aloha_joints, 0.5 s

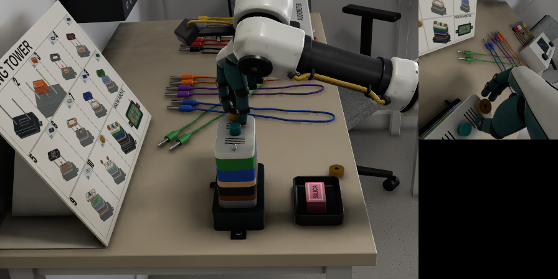R joints 40 1 72 -35 -99 66, 565 -339 1000, 0 1 -100, 24 -97 -1, 33, tips 15 23 125, 24 71 126, 6 71 125, -10 40 64, -21 39 59. Torso joints 424. Base. Camera 599 524 1441, 1 -87 -50, -100 3 -8
[0.692, 0.023, 1.261, -0.602, -1.730, 1.157, 0.34, 0.015, 0.023, 0.125, 0.024, 0.071, 0.126, 0.006, 0.071, 0.125, -0.010, 0.040, 0.064, -0.021, 0.039, 0.059, 0.424, 0.000, 0.000, 0.000]

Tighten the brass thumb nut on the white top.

[0.541, 0.131, 1.563, -0.244, -1.556, 0.555, 0.05, 0.015, 0.035, 0.123, 0.024, 0.061, 0.126, 0.006, 0.063, 0.124, -0.010, 0.040, 0.065, -0.021, 0.039, 0.059, 0.424, 0.000, 0.000, 0.000]
